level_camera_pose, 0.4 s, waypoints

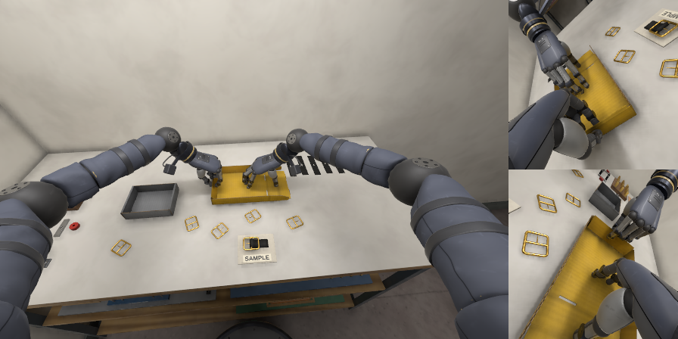R 30 567 476, 0 100 2, -100 0 0, 92, tips 13 -4 125, 22 98 127, 4 108 124, -13 102 122, -28 101 104. L -150 550 463, 0 100 0, -100 0 -8, 0, tips 16 -40 121, 19 -58 124, 6 -40 73, -10 -39 68, -22 -42 51. Base. Head 0 46. Camera 581, 0 72 70, 100 0 0
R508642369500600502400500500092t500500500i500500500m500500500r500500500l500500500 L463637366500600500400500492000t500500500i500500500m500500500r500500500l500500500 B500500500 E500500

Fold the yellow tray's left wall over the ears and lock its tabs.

R509649369503600500400503500077t501514502i498494501m500492502l500499500 L463642367500600499400500492000t505480491i500514495
